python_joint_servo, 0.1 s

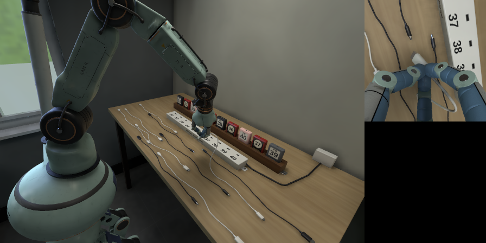R joints 27 18 111 32 42 -7, 444 -146 139, 23 22 -95, 73 -68 2, 0, tips 0 -7 147, 7 3 147, -7 3 147. Torso joints 278. Base. Camera -28 -619 556, 53 70 -48, 81 -59 3
arm.servo_j([0.472, 0.306, 1.943, 0.555, 0.737, -0.127])
arm.gripper.move(0.000)
arm.move_thumb(0.000, -0.007, 0.147)
arm.move_index(0.007, 0.003, 0.147)
arm.move_middle(-0.007, 0.003, 0.147)
torso.move(0.278)
base.move(0.000, 0.000, 0.000)

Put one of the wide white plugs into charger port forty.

arm.servo_j([0.481, 0.291, 1.958, 0.574, 0.647, -0.283])
arm.move_thumb(0.000, 0.000, 0.144)
arm.move_index(-0.001, -0.001, 0.142)
arm.move_middle(0.002, -0.001, 0.142)
